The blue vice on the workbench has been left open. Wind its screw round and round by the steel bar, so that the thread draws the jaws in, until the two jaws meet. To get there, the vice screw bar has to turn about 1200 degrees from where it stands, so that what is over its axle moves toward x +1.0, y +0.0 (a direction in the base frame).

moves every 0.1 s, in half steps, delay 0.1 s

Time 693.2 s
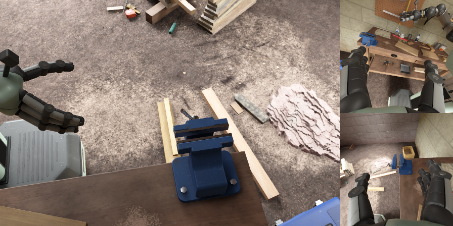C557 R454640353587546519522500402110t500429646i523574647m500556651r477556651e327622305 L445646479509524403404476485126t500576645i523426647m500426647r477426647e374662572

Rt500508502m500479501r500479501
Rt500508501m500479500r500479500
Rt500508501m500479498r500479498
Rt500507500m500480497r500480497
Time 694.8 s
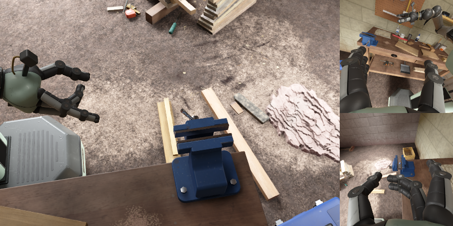C557 R460644357588544519520501402012t500457645i523574647m500487632r477487632e339635302 L445647479509524403404476485126t500576645i523426647m500426647r477426647e374662572

R509508516499502498500m500498495r500498495e548540505
R512506517m500498495r500498495e538530501
R511508515501502497500m500498495r500498495e528514503
R511510515m500498494r500498494e520502500
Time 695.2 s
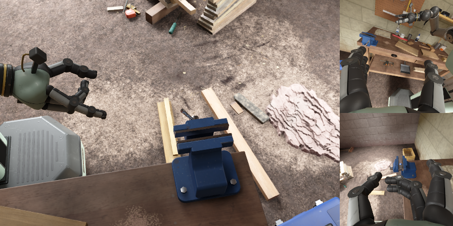C557 R463646361588543518519500402009t500457645i523574647m500484625r477484625e349645303 L445646479509524403404476485126t500576645i523426647m500426647r477426647e374662572

R509508516m500499494r500499494e516494497
R508508514499502498500m500499494r500499494e516490497
R519516524500504496500m500499495r500499495e525480498
R538534549499508494500e554456494
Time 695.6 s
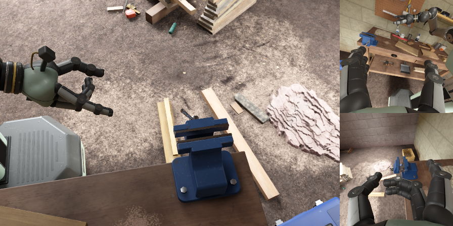C557 R466649364589542516518500402007t500457645i523574647m500482618r477482618e352645303 L445646479509524403404476485126t500576645i523426647m500426647r477426647e374662572

R550548566499512492500e584428497
R551556572496516491500e612406506
R548558575496518491500e642402526
R542560578493520490500e667426554
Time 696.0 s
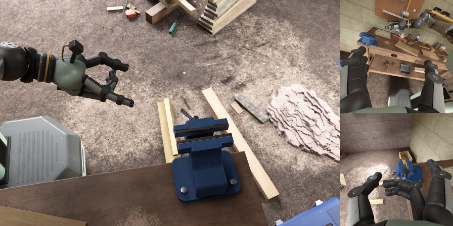C557 R477660377593537506507498400007t500457645i523574647m500482616r477482616e369630302 L445646479509524403404476485126t500576645i523426647m500426647r477426647e374662572

R531552567494518492500e656462568
R515534546498512494500e607496556
R507512525498508496500e566516541
R503506516e546534530
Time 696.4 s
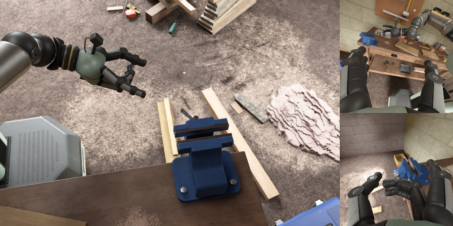C557 R484670389594533494496494400007t500457645i523574647m500482616r477482616e399621314 L445647480509523403404476485126t500576645i523426647m500426647r477426647e374662572

R501508517497504499500e541558530
R504510514497506497500e532578528
R506510515e523580527
R505508517499504498500e512584523
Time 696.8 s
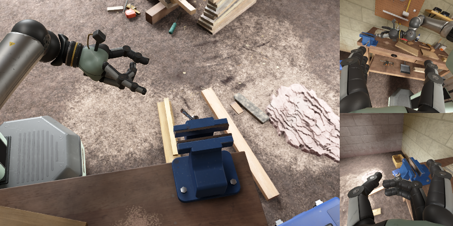C557 R485672393594531491493493401007t500457645i523574647m500482616r477482616e407633320 L445647480509524403404476485126t500576645i523426647m500426647r477426647e374661572

R503508512499506498500e504580520
R501510508499506498500e505554522
R501508513498506496500e509536520
R508518529496510495500
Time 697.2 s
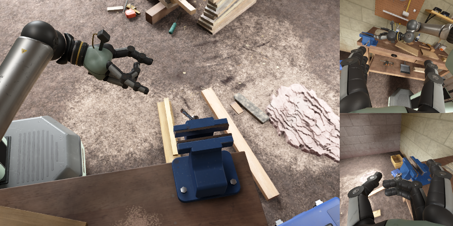C557 R487674395594530487489493401007t500457645i523574647m500482616r477482616e408648324 L445646479509523403404476485126t500576645i523426647m500426647r477426647e374662572

R520544552494522496500
R527566569491530495500e556580615
R528572571488532497500e558558625
R528572564486534497500
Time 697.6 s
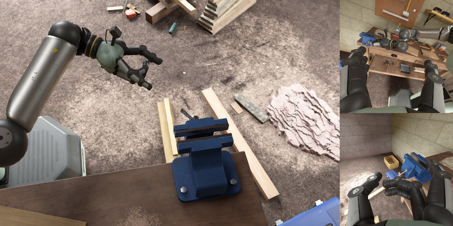C557 R492686406591527469471488405007t500457645i523574647m500482616r477482616e415663340 L445646480509524403404476485126t500576645i523426647m500426647r477426647e374662572

R525574552487534501500
R528576540489534505500
R535582526491532508500
R538578512492528512500
